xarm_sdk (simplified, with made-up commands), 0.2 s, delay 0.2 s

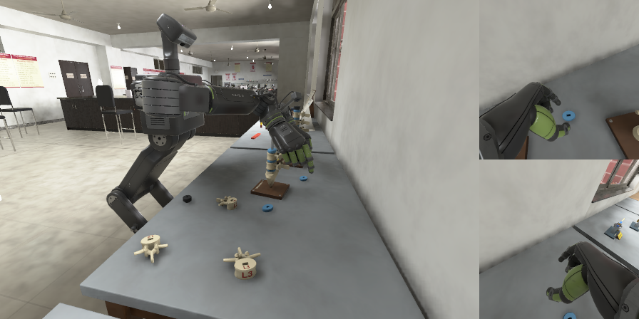R 589 -287 168, 36 21 -91, 48 -87 -1, 40, tips 15 9 124, 15 85 125, 7 44 74, -10 40 66, -22 40 60. L 583 22 103, -2 -40 -92, -100 5 0, 26, tips 15 -19 124, 15 -75 125, 6 -44 74, -10 -40 66, -21 -39 60. Base. Camera 565 -941 391, -24 92 -31, 97 25 -1
right.set_servo_cartesian([589.2, -286.8, 167.9, -179.3, -24.5, 28.7])
right.set_gripper_position(356)
right.move_thumb(14.6, 9.0, 124.1)
right.move_index(15.2, 84.6, 125.2)
right.move_middle(6.5, 43.9, 74.0)
right.move_ring(-9.7, 39.9, 66.2)
right.move_little(-21.7, 39.5, 59.6)
left.set_servo_cartesian([582.5, 22.3, 103.5, 179.9, -23.6, -92.8])
left.set_gripper_position(227)
left.move_thumb(15.2, -18.8, 124.1)
left.move_index(15.4, -75.4, 124.8)
left.move_middle(6.3, -43.5, 74.2)
left.move_ring(-9.9, -40.2, 66.2)
left.move_little(-21.2, -38.9, 59.9)
base.move(0.0, 0.0, 0.0)

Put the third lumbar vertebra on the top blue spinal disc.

right.set_servo_cartesian([548.3, -387.0, 135.0, -179.5, -23.6, 2.4])
right.set_gripper_position(359)
right.move_thumb(14.7, 8.7, 124.1)
right.move_index(15.2, 84.8, 125.2)
right.move_middle(6.6, 43.8, 73.7)
right.move_ring(-9.8, 40.3, 65.4)
right.move_little(-21.5, 39.6, 59.7)
left.set_servo_cartesian([609.1, 10.2, 42.4, 180.4, -23.5, -94.0])
left.set_gripper_position(244)
left.move_thumb(15.3, -17.3, 124.2)
left.move_index(15.3, -76.5, 124.8)
left.move_middle(6.3, -43.6, 74.6)
left.move_ring(-9.9, -40.3, 66.6)
left.move_little(-21.3, -38.9, 59.2)
base.move(0.0, -0.1, 0.0)
